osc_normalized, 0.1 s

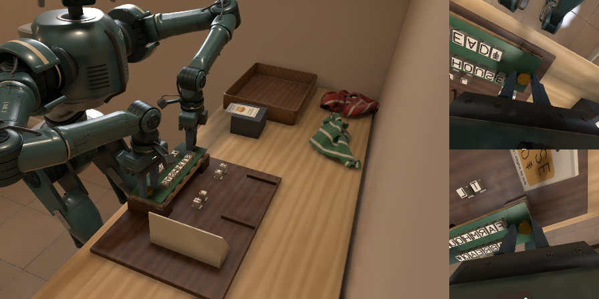R 355 -192 95, 0 0 -100, -14 -99 0, 31. L 355 47 96, 0 0 -100, -21 98 0, 31. Base. Camera 781 -811 715, -29 78 -55, 92 38 6

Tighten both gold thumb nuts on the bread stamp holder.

[0.001, 0.001, -0.003, 0.000, 0.001, 0.335, 0.43, 0.000, 0.000, 0.000, 0.002, -0.001, 0.327, 0.44, 0.000, 0.000, 0.000]
